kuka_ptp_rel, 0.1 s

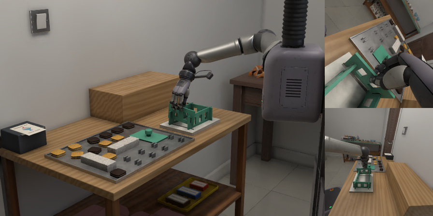R joints 137 82 27 93 -52 -58 -76, 434 -354 894, 2 -8 -100, 38 92 -6, 0, tips 13 34 104, 18 47 104, 3 46 102, -11 57 102. Torso joints 766. Base. Camera 143 1312 1421, 21 -93 -30, -98 -21 -1

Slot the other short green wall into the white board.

PTP_REL {A1 -0.22, A2 -0.02, A3 -0.08, A4 0.02, A5 0.09, A6 0.27, A7 -0.18}
GRIP(0.0)
